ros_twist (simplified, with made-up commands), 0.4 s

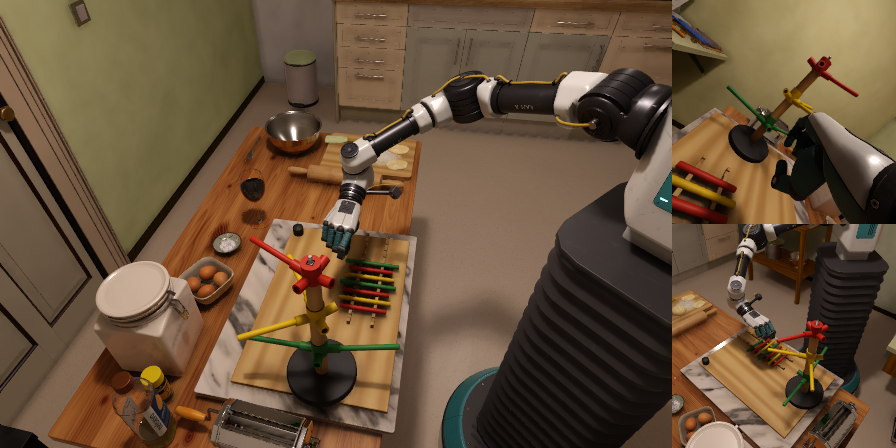R 404 -471 937, 45 29 -84, 64 55 53, 11, tips 17 28 106, 18 65 108, 7 43 74, -10 40 66, -22 39 60. Base. Camera 802 108 1712, -40 -61 -69, -82 58 -3

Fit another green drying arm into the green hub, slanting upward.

twist: {linear: {x: -0.167, y: -0.059, z: -0.163}, angular: {x: -0.11, y: 0.28, z: 0.09}}
gripper: {position: 0.011}
thumb: {thumb_x: 0.000, thumb_y: 0.000, thumb_z: 0.000}
index: {index_x: 0.000, index_y: 0.000, index_z: 0.000}
middle: {middle_x: 0.000, middle_y: 0.000, middle_z: 0.000}
ring: {ring_x: 0.000, ring_y: 0.000, ring_z: 0.000}
little: {little_x: 0.000, little_y: 0.000, little_z: 0.000}
cmd_vel: {linear: {x: 0.000, y: 0.000}, angular: {z: 0.000}}
